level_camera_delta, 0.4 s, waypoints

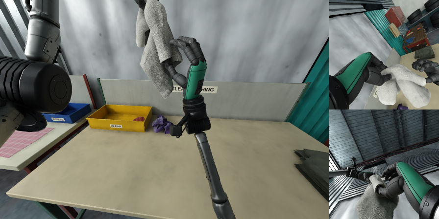R 17 1 331, -61 -59 53, 45 -81 -38, 30, tips 15 24 124, 21 69 125, 4 69 125, -13 70 121, -28 72 109. L -37 -113 407, 45 88 17, -82 48 -31, 4, tips 22 -31 125, 24 -52 126, 4 -48 126, -13 -47 122, -28 -88 110. Base. Head 6 24. Camera 1391, 0 47 88, 100 1 0

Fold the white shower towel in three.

R499490504500500500500t500500500i500500500m500500500r500500501l499500500 L500500499500500500496t497470488i495518492m501507496r500499500l500499500 B500500500
